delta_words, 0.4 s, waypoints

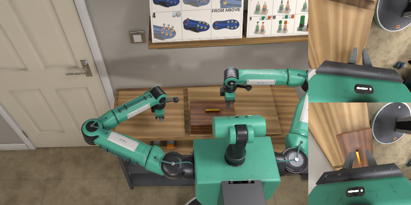R 267 1406 1018, 0 100 0, -3 0 -100, 40. L -95 1481 990, 0 100 0, -2 0 -100, 17. Base. Camera 1637, -7 80 59, 100 9 0

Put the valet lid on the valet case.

done
